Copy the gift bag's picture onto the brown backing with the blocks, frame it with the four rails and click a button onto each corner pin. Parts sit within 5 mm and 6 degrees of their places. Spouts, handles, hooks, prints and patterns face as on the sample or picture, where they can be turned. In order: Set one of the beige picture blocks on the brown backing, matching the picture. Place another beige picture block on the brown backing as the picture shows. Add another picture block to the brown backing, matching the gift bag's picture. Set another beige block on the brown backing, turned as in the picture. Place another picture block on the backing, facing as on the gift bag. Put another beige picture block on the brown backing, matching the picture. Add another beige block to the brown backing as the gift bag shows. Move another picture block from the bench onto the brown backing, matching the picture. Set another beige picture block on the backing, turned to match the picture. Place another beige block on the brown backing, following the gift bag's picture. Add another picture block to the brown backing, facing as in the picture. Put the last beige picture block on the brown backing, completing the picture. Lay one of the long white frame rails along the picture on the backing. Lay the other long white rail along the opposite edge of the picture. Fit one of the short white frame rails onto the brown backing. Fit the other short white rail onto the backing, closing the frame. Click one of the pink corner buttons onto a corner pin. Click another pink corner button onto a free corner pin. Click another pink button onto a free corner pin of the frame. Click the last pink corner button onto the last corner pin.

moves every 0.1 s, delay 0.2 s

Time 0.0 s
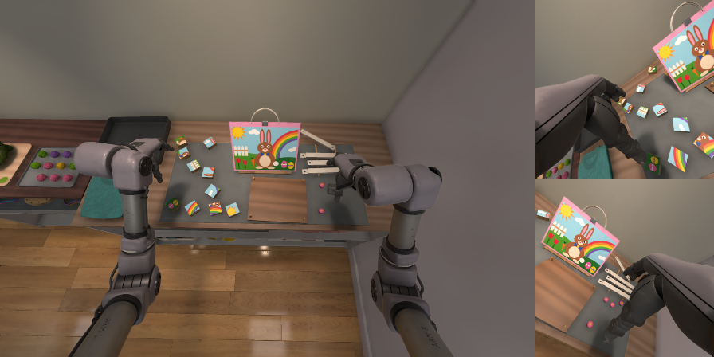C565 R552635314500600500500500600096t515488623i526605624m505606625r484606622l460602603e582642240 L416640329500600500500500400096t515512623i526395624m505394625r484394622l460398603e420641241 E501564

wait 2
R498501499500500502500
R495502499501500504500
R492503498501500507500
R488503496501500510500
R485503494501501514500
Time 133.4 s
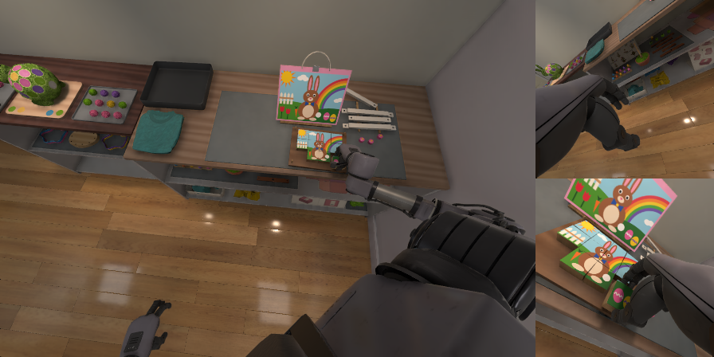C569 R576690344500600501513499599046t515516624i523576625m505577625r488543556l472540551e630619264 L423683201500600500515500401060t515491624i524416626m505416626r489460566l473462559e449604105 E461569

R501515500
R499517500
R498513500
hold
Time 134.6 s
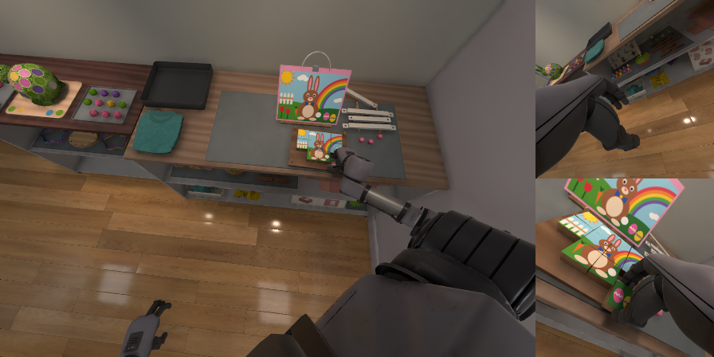C569 R576696344501600501513499599046t515515624i523577625m505577625r488543556l472540551e624627259 L423683201500600500515500401060t515491624i524416626m505416626r489460566l473462559e449604105 E461569

R500500500501500499500t500499500i500501500m500501500
R501498499507500498500t500497500i500503500m500503500
R501496497514500498500t500494500i501506500m500506500r500499503l500499502
R501496499515499498500t500496500m500505500r500498506l501498505
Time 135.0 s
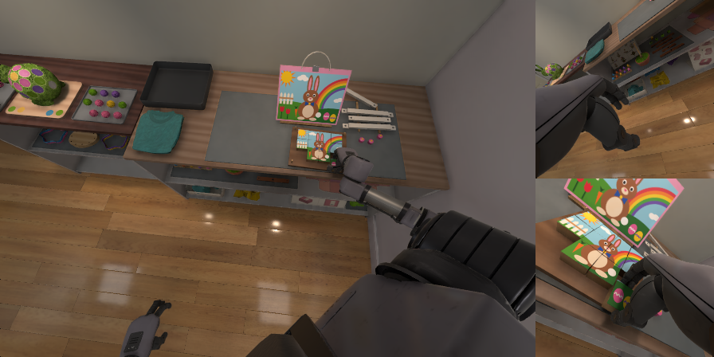C569 R576696344502600502513498599050t514513624i523579626m505579625r488543556l472540551e624627259 L423683201500600500515500401060t515491624i524416626m505416626r489460566l473462559e449604105 E461569

R501497504512499498500r500497507l501497506
R502497513507500499500t501500500r500499506l500498505
R503499518r500500504l500500504
R503499518501500500500
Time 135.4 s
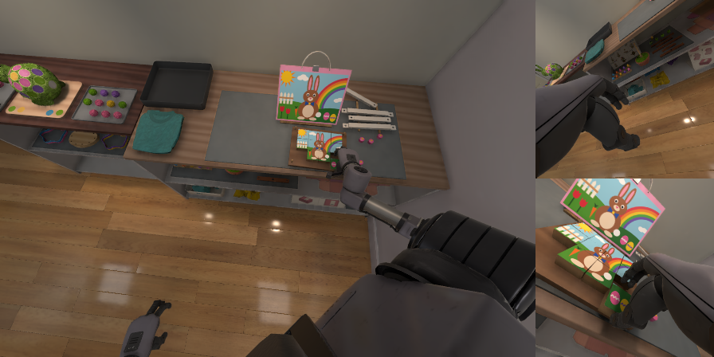C569 R576694346504598521512479597060t514509624i524584626m505584625r489540562l473537556e623629252 L423683201500600500515500401060t515491624i524416626m505416626r489460566l473462559e449604105 E461569

R502500514r500500502
R501500508
hold
hold
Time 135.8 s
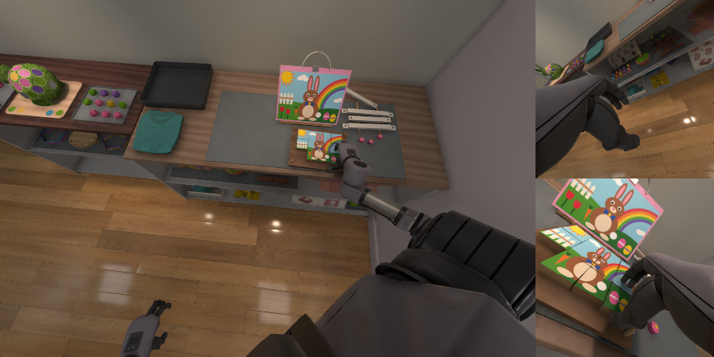C569 R577694353504597522513478597060t515509624i524584625m505584625r489540566l473538559e622629257 L423683201500600500515500401060t515491624i524416626m505416626r489460566l473462559e449604105 E461569

hold
R499493497
R499485495500499500500
R497480492499495500500
R493481488498490500500
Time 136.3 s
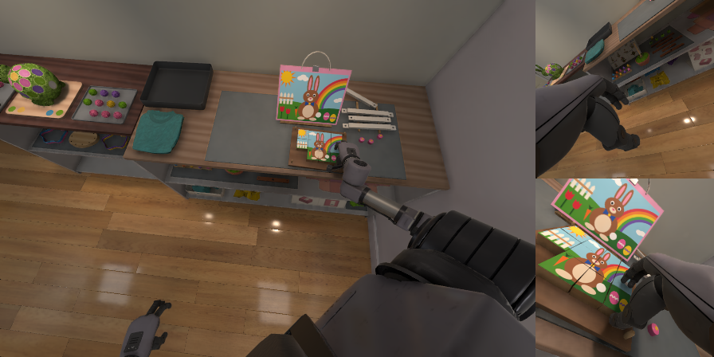C569 R577693353504597522513478597060t515509624i524584625m505584625r489540566l473538559e623629257 L423683201500600500515500401060t515491624i524416626m505416626r489460566l473462559e449604105 E461569

R486485479497481499500
R481489471496474498500
R478491467495469497500
R477491466495467497500
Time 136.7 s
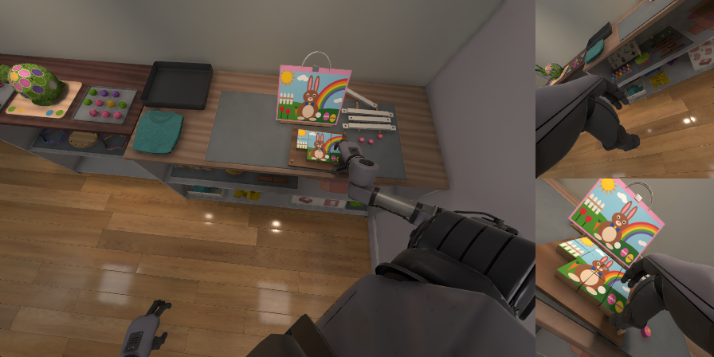C569 R574685347502598520498480598060t515509624i524584625m505584625r489540566l473538559e632619260 L423683201500600500515500401060t515491624i524416626m505416626r489460566l473462559e449604105 E461569

R476492465495467498500
R476494464494467498500
R475497464494466497500
R476499466494467497500
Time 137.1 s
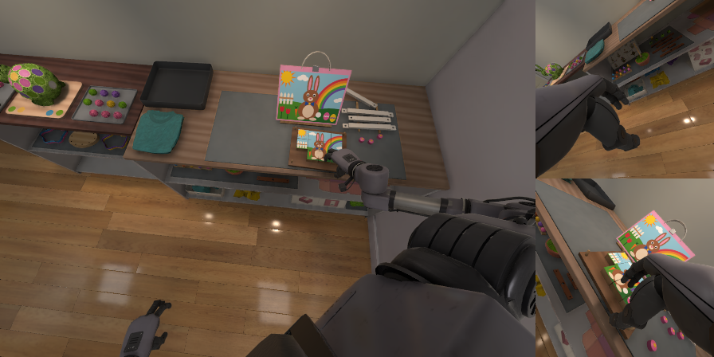C569 R565682333499599514454487588060t515509624i524584625m505584625r489540566l473538559e640602267 L423683201500600500515500401060t515491624i524416626m505416626r489460566l473462559e449604105 E461569

R479502470495472498500
R482503474496475498500
R483504476496477499500
R484504479496479499500
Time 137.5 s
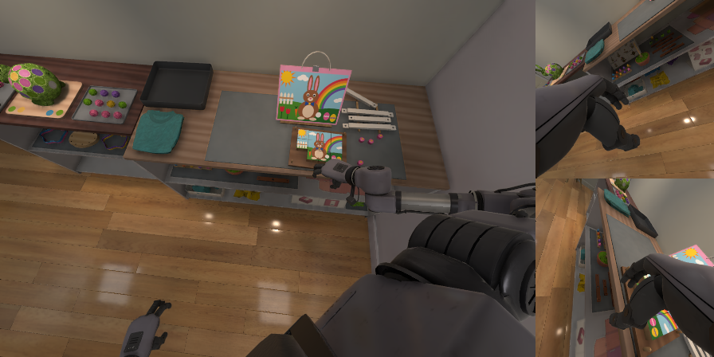C569 R556681318499600506420495560060t515509624i524584625m505584625r489540566l473538559e642597270 L423683201500600500515500401060t515491624i524416626m505416626r489460566l473462559e449604105 E461569

R487504483497483499500
R493502490498491499500
R498501497
hold
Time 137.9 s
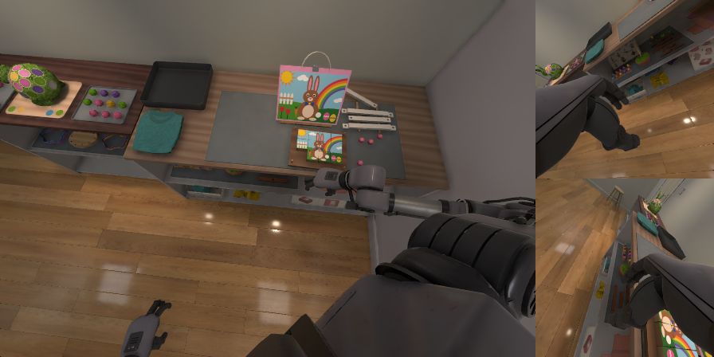C569 R549683309499600501406499533060t515509624i524584625m505584625r489540566l473538559e639605265 L423683201500600500515500401060t515491624i524416626m505416626r489460566l473462559e449604105 E461569

R500500501500500500500
B501501499
B502502496
B503503490
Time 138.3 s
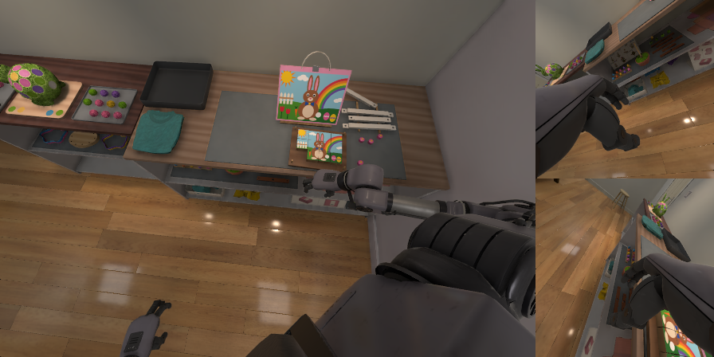C569 R549683308500600500405500531060t515509624i524584625m505584625r489540566l473538559e639606265 L423683201500600500515500401060t515491624i524416626m505416626r489460566l473462559e449604105 E461569

B505506483
B508508476
B511510471
B512512465
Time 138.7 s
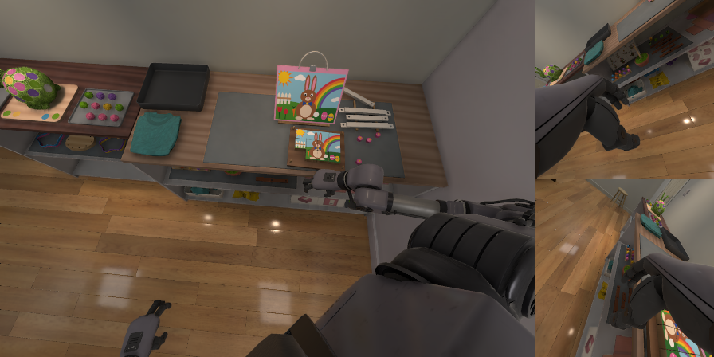C569 R549683308500600500405500531060t515509624i524584625m505584625r489540566l473538559e639606265 L423683201500600500515500401060t515491624i524416626m505416626r489460566l473462559e449604105 E461569

R500500500 B514514460
B516516453
B519518447
B520519443
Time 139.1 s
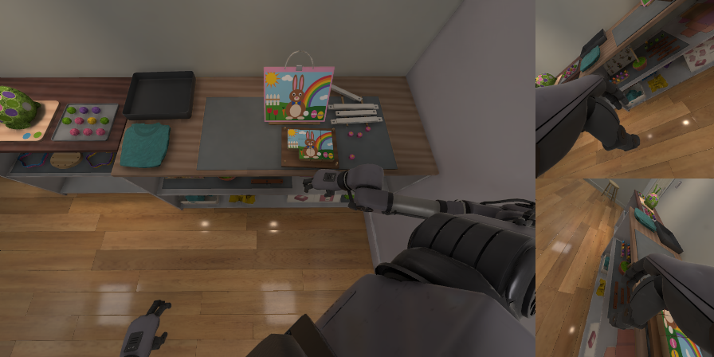C569 R549683308500600500405500531060t515509624i524584625m505584625r489540566l473538559e639606265 L423683201500600500515500401060t515491624i524416626m505416626r489460566l473462559e449604105 E461569

B522521438
B524522433
B525523430
B526524427
